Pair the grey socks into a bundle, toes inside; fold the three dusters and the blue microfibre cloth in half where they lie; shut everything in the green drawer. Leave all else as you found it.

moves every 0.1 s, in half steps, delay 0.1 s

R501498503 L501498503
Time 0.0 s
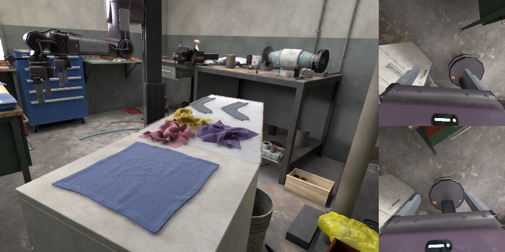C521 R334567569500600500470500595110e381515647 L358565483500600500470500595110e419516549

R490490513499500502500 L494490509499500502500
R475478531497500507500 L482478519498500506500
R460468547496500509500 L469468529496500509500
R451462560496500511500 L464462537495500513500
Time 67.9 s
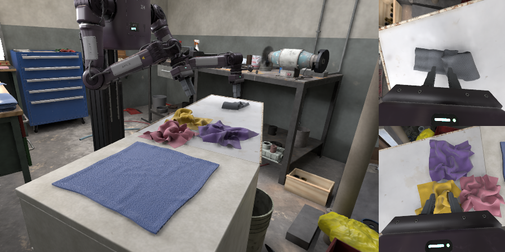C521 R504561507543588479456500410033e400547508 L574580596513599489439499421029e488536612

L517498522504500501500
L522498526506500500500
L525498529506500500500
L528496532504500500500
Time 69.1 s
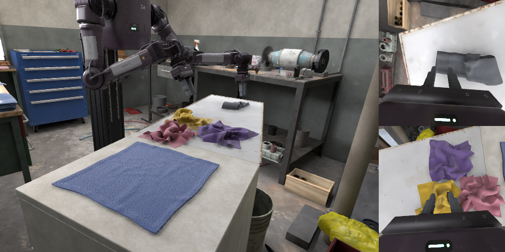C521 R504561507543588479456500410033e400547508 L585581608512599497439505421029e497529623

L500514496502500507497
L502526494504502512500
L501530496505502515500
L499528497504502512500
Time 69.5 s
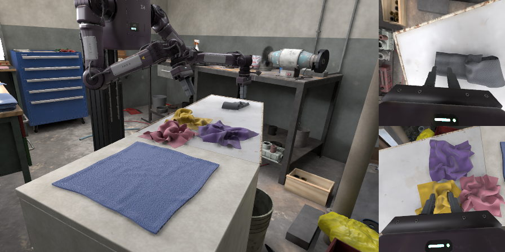C521 R504561507543588479456500410033e400547508 L586585607505600499438502422026e500526624

L498524499502502507500
L496520500
L496518500
L496518500
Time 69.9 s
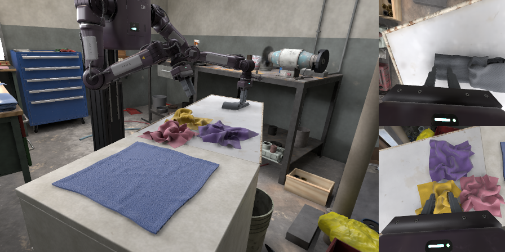C521 R504561507543588479456500410033e400547508 L586591607500600500437500422026e504522624

L496512500
L496506499
L496502499
hold
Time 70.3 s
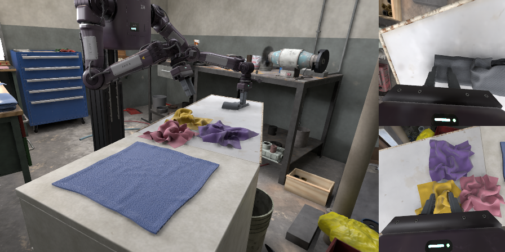C521 R504561507543588479456500410033e400547508 L586594607500600500437500422026e504522625

L496502499
hold
hold
L494502498500500500497
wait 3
L496502499500500500497
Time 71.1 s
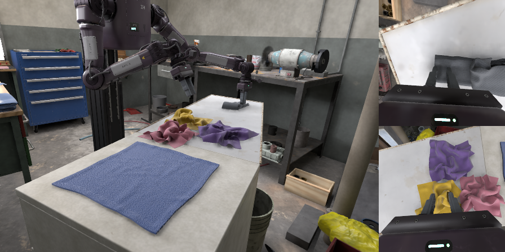C521 R504561507543588479456500410033e400547508 L587594607500600500437500422023e504522625

hold
L494502498500500500497
hold
L494502498500500500497
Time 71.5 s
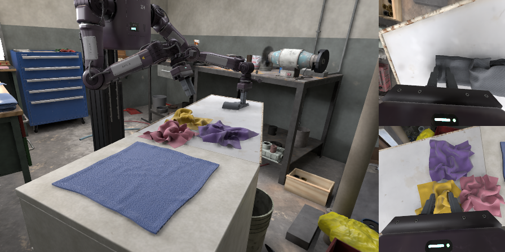C521 R504561507543588479456500410033e400547508 L587594607501600500437501422018e504522625

hold
L494502498499500502497
hold
L494502498500500500497
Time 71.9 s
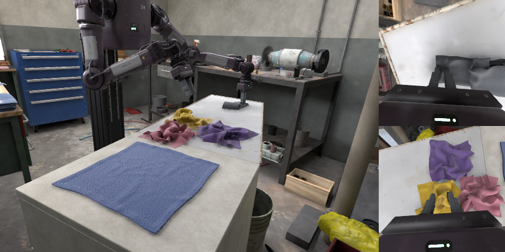C521 R504561507543588479456500410033e400547508 L587594607500600500437500422013e504521625

hold
L494502498500500500497
hold
hold
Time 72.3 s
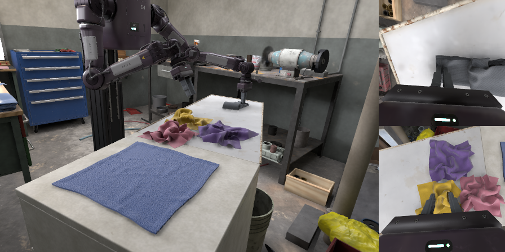C521 R504561507543588479456500410033e400547508 L587594607501600500438501422005e504522625

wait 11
L491486494499500497497
L489470489498500495500
L486464486498500493500
L486464486500500494504
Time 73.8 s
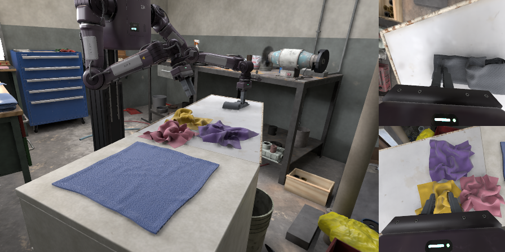C521 R504561507543588479456500410033e400547508 L586591606502600499438501422005e502524624

L485466483500500494504
L485468483498498493500
L482472480502498490500
L482472480505498487500
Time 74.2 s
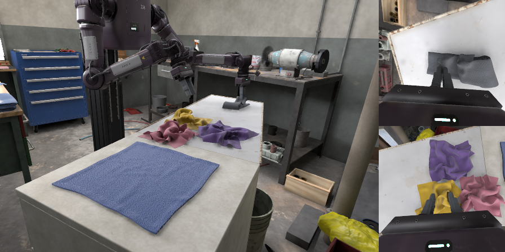C521 R504561507543588479456500410033e400547508 L583584603508600499438504421005e498529621

L479474477506498485500
L476476473506498485500
L476478473508496486500
L477480472505496487500
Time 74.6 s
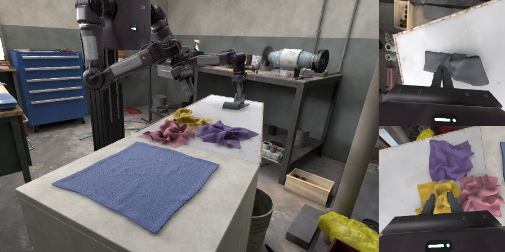C521 R504561507543588479456500410033e400547508 L579578598519598503441514421005e490535620

L484488481504500491500
L494496493501500496500
hold
hold
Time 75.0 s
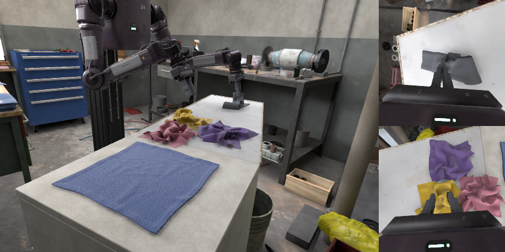C521 R504561507543588479456500410033e400547508 L576576594525596506443520420005e486537620

hold
hold
L486498486506496496500
L476498473514494491500
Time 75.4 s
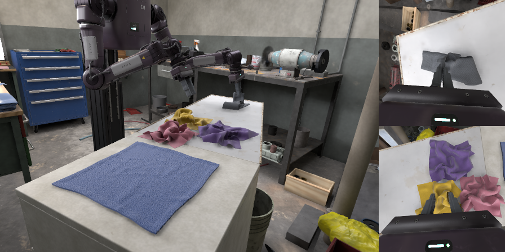C521 R504561507543588479456500410033e400547508 L576576594525597506443520420005e486537620

L473500470517494489500
L475502471515492489500
L480504475515492489500
L480506479516494491500
